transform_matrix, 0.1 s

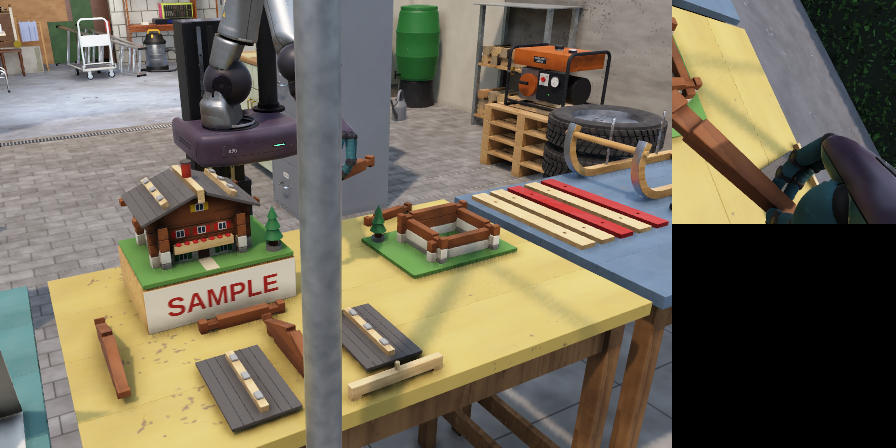R 462 74 238, 10 -20 -97, 89 46 0, 13, tips 15 33 124, 24 61 125, 6 60 125, -10 42 56, -22 42 51. Base. Camera 1502 -489 616, -81 44 -38, 48 88 0
matrix: -0.449 0.887 0.102 0.462 0.865 0.461 -0.200 0.074 -0.225 -0.001 -0.974 0.238; gripper: 0.013; thumb: 0.015 0.033 0.124; index: 0.024 0.061 0.125; middle: 0.006 0.060 0.125; ring: -0.010 0.042 0.056; little: -0.022 0.042 0.051
base: 0.000 0.000 0.000

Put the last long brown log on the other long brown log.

matrix: -0.343 0.935 0.087 0.476 0.911 0.354 -0.213 0.140 -0.230 0.006 -0.973 0.215; gripper: 0.000; thumb: 0.016 0.055 0.116; index: 0.022 0.050 0.122; middle: 0.006 0.048 0.119; ring: -0.010 0.043 0.056; little: -0.021 0.041 0.052
